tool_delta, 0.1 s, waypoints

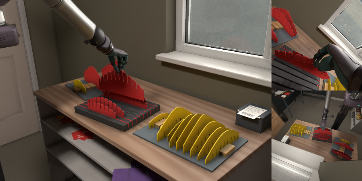R -100 418 1333, 8 99 11, 64 -14 75, 0, tips 15 41 124, 23 54 125, 6 54 125, -10 42 56, -22 42 51. Base. Camera 632, -1 37 93, 100 4 0

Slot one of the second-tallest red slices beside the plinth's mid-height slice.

R500494535501499499500t500512496i499494498m499494497r500501499l501499501 B500500500
